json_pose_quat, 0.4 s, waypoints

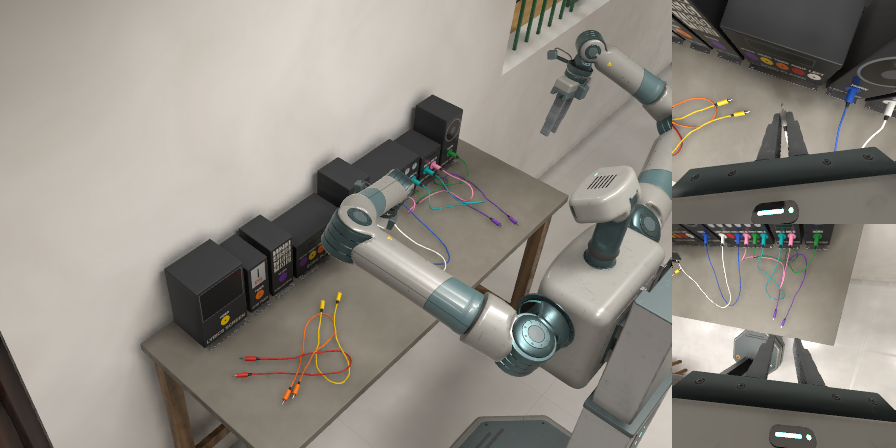R 441 -475 313, 10 25 -96, 0 -97 -25, 35. L 650 86 95, 29 16 -95, 47 -88 -1, 11. Base. Camera -281 1228 1580, 48 -54 -69, -73 -68 2
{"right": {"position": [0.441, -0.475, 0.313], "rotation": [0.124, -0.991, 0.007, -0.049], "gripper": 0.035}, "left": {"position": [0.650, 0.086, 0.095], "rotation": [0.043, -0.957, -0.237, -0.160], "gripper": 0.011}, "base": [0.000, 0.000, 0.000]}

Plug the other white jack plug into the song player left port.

{"left": {"position": [0.715, 0.058, 0.061], "rotation": [-0.001, -0.985, -0.008, -0.171], "gripper": 0.000}}
